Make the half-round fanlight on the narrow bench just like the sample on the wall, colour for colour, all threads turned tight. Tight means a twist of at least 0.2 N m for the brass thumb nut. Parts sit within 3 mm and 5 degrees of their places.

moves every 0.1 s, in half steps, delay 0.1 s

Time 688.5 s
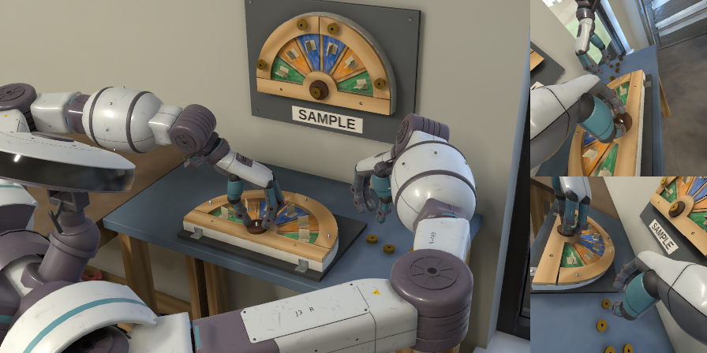C529 R549712582500600501453499588032t522532654i533584655m509584654e549668449 L484715584504600499400504503021t519463653i535421656m509422652e347660624

hold
hold
Lt503490497i498509497m500499500
Lt503498499i498501498m500494501
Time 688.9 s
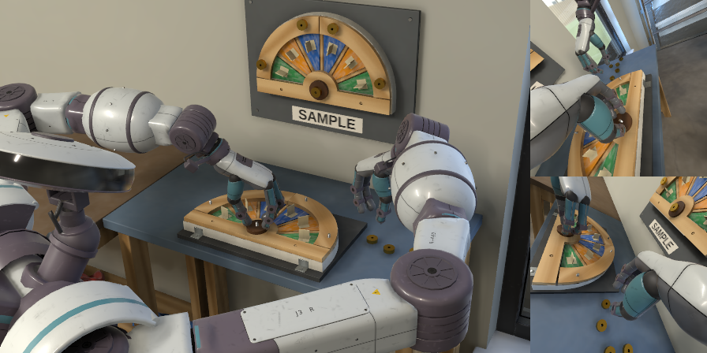C529 R549712582500600501453499588032t522532654i533584655m509584654e549668449 L484715584504600499400504503021t519463653i535421656m509422652e347660624

Lt502508500i500492499m500489502
Lt502511501i500490500m500490502
Lt501512501i500490500
Li499495500
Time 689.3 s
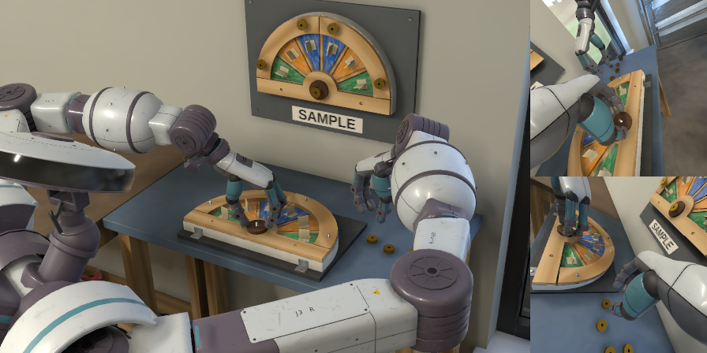C529 R549712582500600501453499588032t522532654i533584655m509584654e549668449 L484715584504600499400504503039t521471653i535412655m509411654e347660624

Lt500502500i499499500m500499500
Lt500499500
R500500500500508500500 L494494506t500494500i500504500m500503500
R498500500500520500500 L483482517i500505500m500505500
